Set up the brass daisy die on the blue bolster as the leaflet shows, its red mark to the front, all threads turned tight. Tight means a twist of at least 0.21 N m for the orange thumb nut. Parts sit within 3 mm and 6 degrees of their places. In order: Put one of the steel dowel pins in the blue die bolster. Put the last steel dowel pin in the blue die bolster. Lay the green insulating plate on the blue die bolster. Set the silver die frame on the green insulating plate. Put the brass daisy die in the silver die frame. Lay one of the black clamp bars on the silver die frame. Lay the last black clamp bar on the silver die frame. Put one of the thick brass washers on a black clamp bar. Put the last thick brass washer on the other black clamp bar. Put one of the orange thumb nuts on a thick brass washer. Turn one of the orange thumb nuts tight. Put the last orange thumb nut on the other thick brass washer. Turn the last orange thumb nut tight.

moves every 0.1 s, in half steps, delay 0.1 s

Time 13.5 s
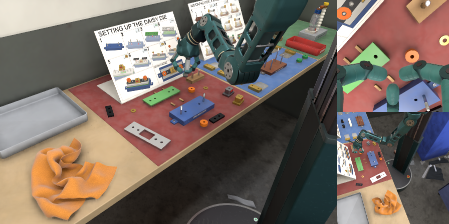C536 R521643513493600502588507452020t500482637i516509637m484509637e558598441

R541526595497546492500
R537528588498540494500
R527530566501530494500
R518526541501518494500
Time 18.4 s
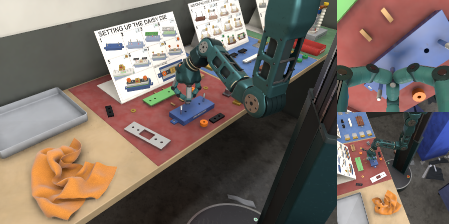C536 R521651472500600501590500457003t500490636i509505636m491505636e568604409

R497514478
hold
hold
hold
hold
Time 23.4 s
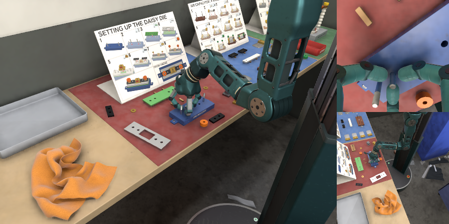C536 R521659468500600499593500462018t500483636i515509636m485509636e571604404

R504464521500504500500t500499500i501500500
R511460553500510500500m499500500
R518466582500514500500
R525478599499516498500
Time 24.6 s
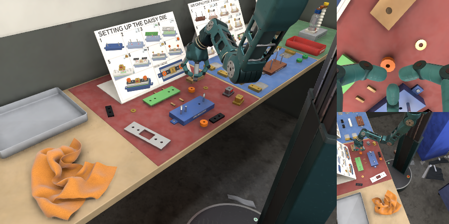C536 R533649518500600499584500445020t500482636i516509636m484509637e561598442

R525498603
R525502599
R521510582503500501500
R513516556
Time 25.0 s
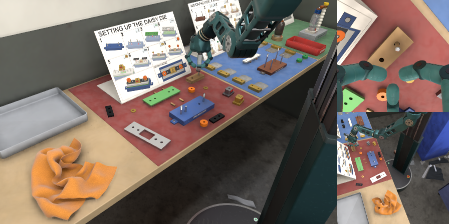C536 R538649539500600499583499444020t500482636i516509636m484509637e561587462

R505516530
R502508511
R501502502
hold
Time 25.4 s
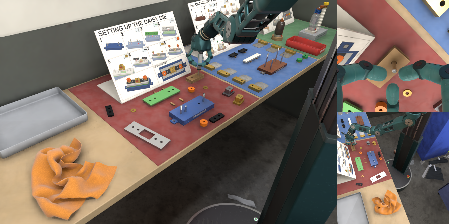C536 R540651545500600499583500444020t500482636i516509636m484509637e561578472

hold
R502512499
R502522499502500499500
R502528499
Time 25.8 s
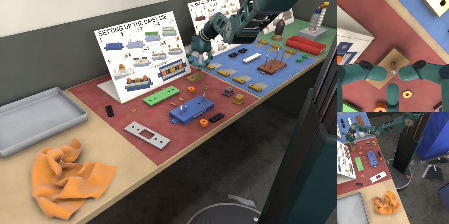C536 R540652545500600500583500444020t500482636i516509636m484509637e561579472

R502528499
R502524499
R500518500
hold
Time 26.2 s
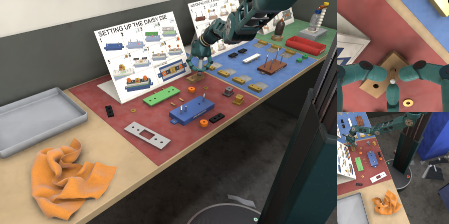C536 R540658545500600500583500444020t500482636i516509636m484509637e561577473

R500502500
hold
Rt500505501i496497500m504497500
hold
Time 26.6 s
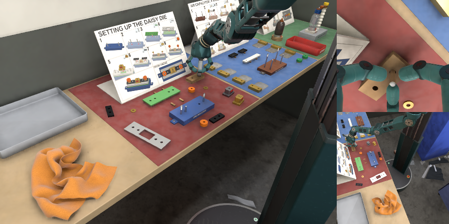C536 R540659545500600500583500444020t500482636i516509636m484509637e561576474

Rt500505500i496497500m504497500
Rt500505500i496497500m505497500
Rt500505500i496497500
Rt500504500i495497500m505497500
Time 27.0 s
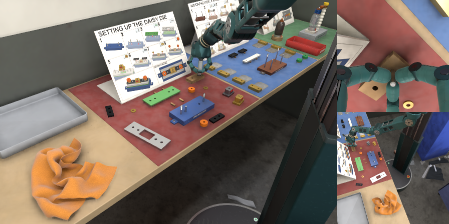C536 R540659545500600500583500444006t500489637i510506637m490506637e561576474

Rt500500499i498499499m502499499
Rt500502497i496498496m504498496
Rt500504496i494496494m506496494
Rt500505496m507496494
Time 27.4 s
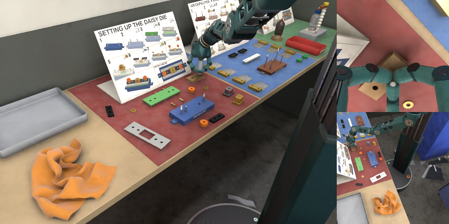C536 R540659545500600500583500444004t500489637i509505637m491505637e561576474

Rt500504497
hold
hold
R500496500e498494501
R500482500e498480501
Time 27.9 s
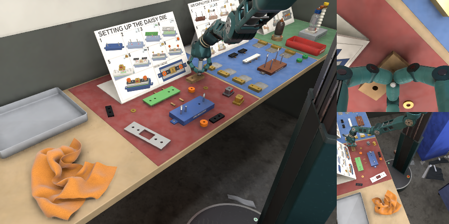C536 R540659545500600500583500444003t500490635i509505636m491505636e561576474

R500464500e500464500
R500450500e501458497
R499448498e499460496
R499454498e499460498
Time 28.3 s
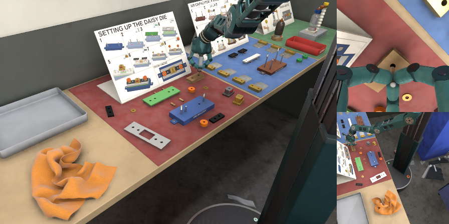C536 R540653545500600500583500444003t500490635i509505636m491505636e561570474

R500466500e499454506
Re499468506
R500496500
hold
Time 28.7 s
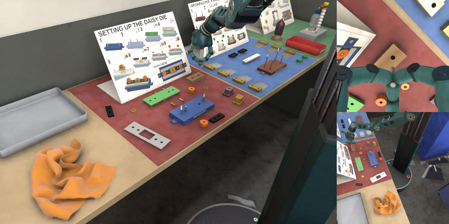C536 R540645545500600500583500444003t500490635i509505636m491505636e561562474

R500498500
hold
R501498497
R498500482500492500500
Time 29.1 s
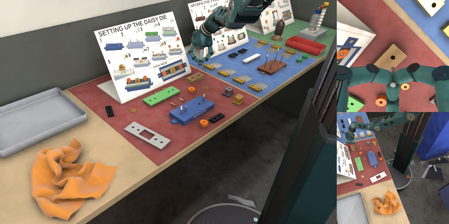C536 R540646545500600500583500444003t500490635i509505636m491505636e561563474

R498500461500480500500
R494502430500464500500
R493500406500450500500
R492500390499442498500
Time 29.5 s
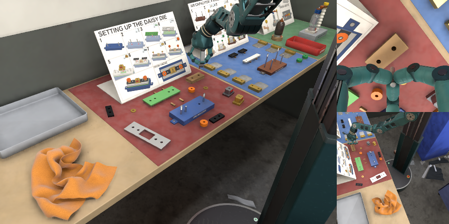C536 R540646538500600501589500455003t500490635i509505636m491505636e562571466

R491498386497438499500
R490500384497436499500
R490502384498434501500
R490504384497432499500
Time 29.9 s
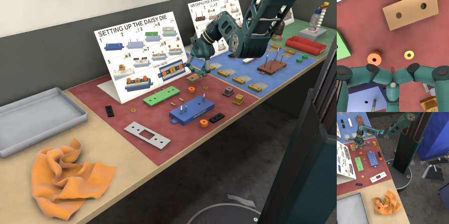C536 R538645515501600501600500496003t500490635i509505636m491505636e563582448

R491506386497432499500
R492514390497432499500
R491524400497438499500
R495534431497456499500
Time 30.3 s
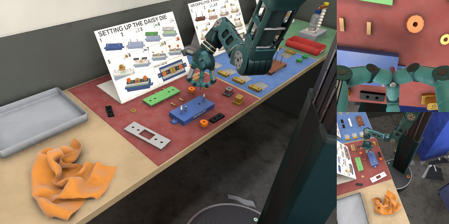C536 R537646494500600501593499537003t500490635i509505636m491505636e563588433

R497536463498476501500
R498526487
hold
R498500501497500499500
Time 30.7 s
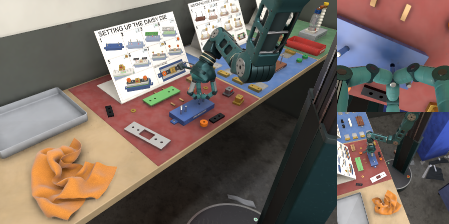C536 R536653482500600501580500561003t500490635i509505636m491505636e564589428

hold
hold
hold
R500502500
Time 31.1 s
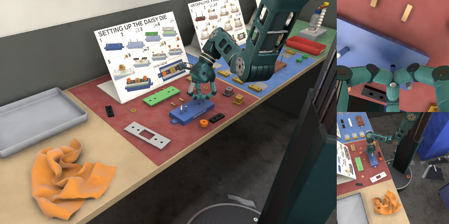C536 R535653482500600500580500561003t500490635i509505636m491505636e563589429

R500504500t500503498i494496495m506496495
R500508500503500501500
R500510500
R500512500
